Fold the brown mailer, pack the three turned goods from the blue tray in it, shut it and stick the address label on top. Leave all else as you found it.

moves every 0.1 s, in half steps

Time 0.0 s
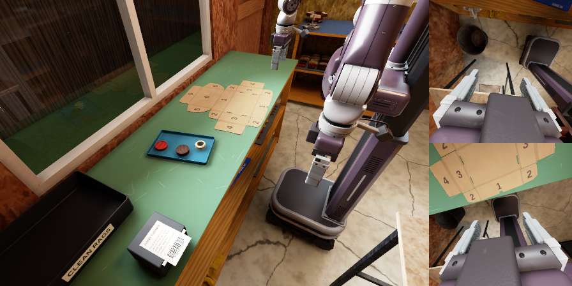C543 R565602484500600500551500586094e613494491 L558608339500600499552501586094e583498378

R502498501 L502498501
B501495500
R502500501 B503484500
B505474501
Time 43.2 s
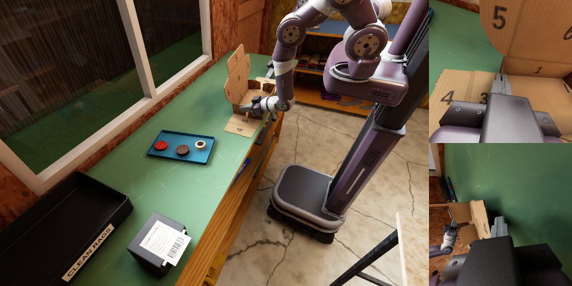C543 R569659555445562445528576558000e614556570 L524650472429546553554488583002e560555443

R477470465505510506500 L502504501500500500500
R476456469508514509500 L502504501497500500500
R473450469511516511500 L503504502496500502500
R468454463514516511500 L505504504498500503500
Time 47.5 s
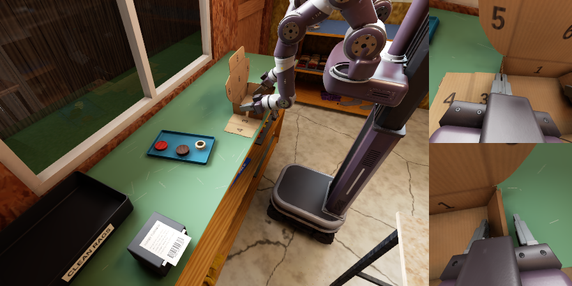C543 R551656522448579534543490590056e584542503 L524649473426547547553499585002e562554448

hold
hold
R504498505502500501460
R505500506502500501460
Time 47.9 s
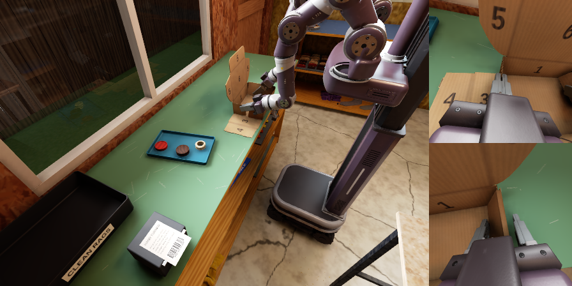C543 R551657522448578534543490590039e584542503 L524649473426547548554499584002e562554448

R506498509500500500470
R502498504
hold
R500500503
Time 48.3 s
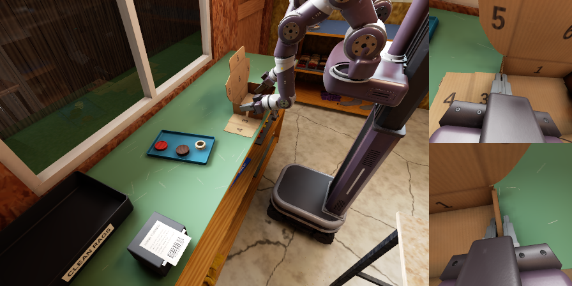C543 R552657523447579531542492591015e584542506 L524649473426547548554499584002e562554448

hold
R502500504507504498494
hold
hold
R500500503507502498507 L503502502497500500534
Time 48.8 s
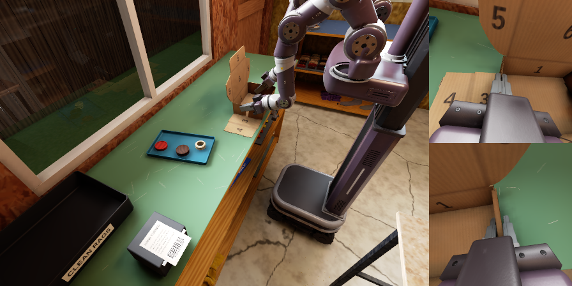C543 R552657523447579531542492591015e584542506 L524649473426548548554499584002e562554448

R500502503 L503498502
R503508502 L504494501
R503514502506504499507 L506490499
R505520504 L502490501
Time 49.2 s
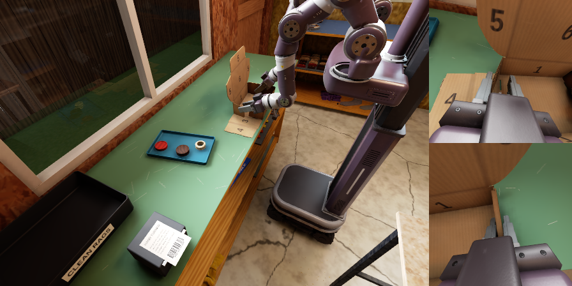C543 R551657523447579532542491590016e584542506 L525648473426548547554500584036e563552449

R505528504 L499494502
R505534504504502498507 L498496503
R505538506504502498507
R504536505504502501507
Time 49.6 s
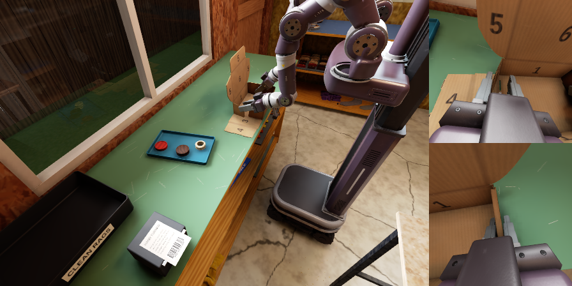C543 R552658523449580531542491590017e584543506 L525647473426548547554500584036e563552449

hold
R502532507
hold
hold
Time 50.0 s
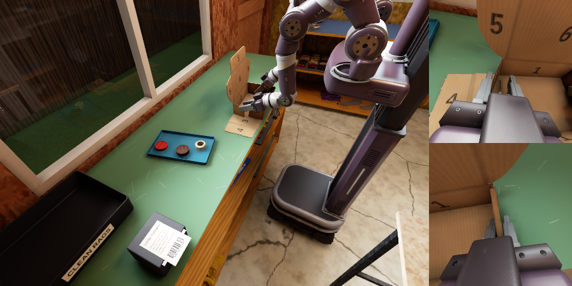C543 R552658523449580531542491590017e584543506 L525647473426548547554500584036e563552449

hold
hold
hold
L495502504
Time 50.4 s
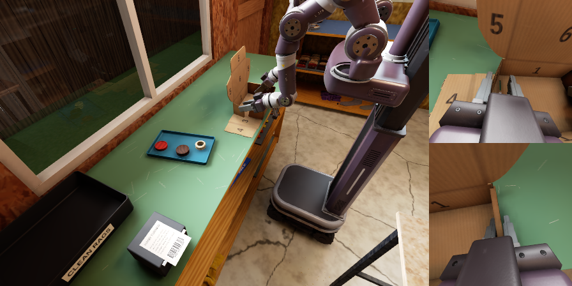C543 R552658523449580531542491590016e584543506 L525647473426548547554500584036e563552449

L494502505
hold
hold
hold
